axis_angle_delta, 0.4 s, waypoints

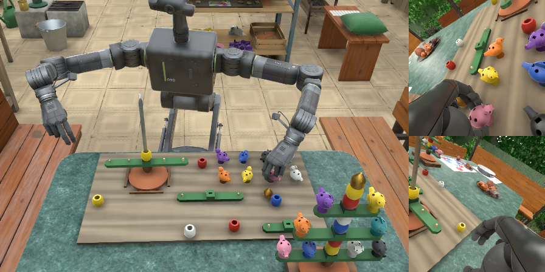R 596 -292 185, 6 24 -97, 85 50 17, 45, tips 15 17 124, 24 76 125, 6 77 125, -10 40 66, -22 39 60. L 520 420 49, 0 0 -100, -77 64 0, 35, tips 15 -23 124, 24 -73 126, 7 -73 125, -10 -40 66, -21 -39 60. Base. Camera 1520 297 999, -77 -10 -63, -14 99 2

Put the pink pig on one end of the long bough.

right position: 0.0 -0.1 -0.1; thumb: 0.0 0.0 0.0; index: 0.0 0.0 0.0; middle: 0.0 0.0 0.0; ring: 0.0 0.0 0.0; little: 0.1 0.0 -0.1
left position: 0.0 0.0 1.5; rotation: 0.15 -0.81 -0.57 0.2; gripper: 1.5; thumb: 0.2 -2.0 -0.5; index: -0.1 1.2 -0.3; middle: -0.1 1.2 -0.4; ring: 0.0 0.0 -0.4; little: 0.0 -0.1 -0.4
base: 0.0 0.0 0.0
